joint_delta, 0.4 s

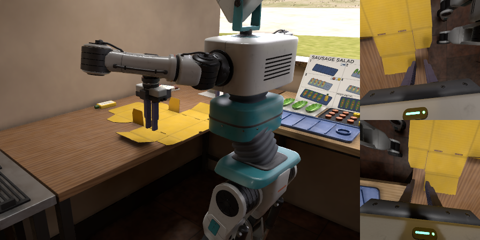R joints 100 65 -105 123 -89 83 -36, 374 -271 87, 1 0 -100, 100 7 1, 36. L joints 105 56 -110 131 -89 79 -13, 342 212 87, 1 0 -100, -100 -7 -1, 26. Torso joints 384. Base. Camera -564 927 550, 67 -65 -36, -69 -72 0

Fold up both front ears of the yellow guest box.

R429469441515407414561490 L422442439496389425575500 B500500500
